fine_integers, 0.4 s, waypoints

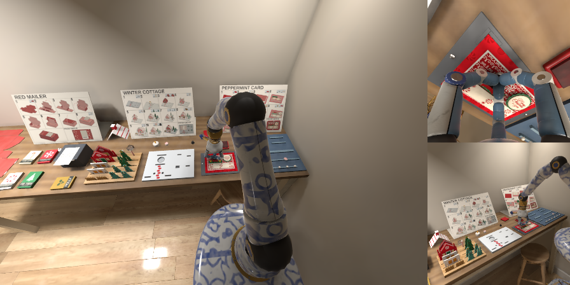R 515 97 19, 0 0 -100, 30 -95 0, 3, tips 0 -9 133, 8 5 133, -9 5 132. Base. Head -5 49. Camera 17 144 726, 65 -6 -76, -9 -100 0
51526,9717,1898,-31011,-4793,9,260,0,-856,13269,808,491,13289,-863,483,13245,0,0,0,-864,8578

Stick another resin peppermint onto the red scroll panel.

51567,9738,1215,-31010,-4793,13,0,0,121,12726,-309,-226,12534,256,-149,12509,-1,-1,0,-860,8577
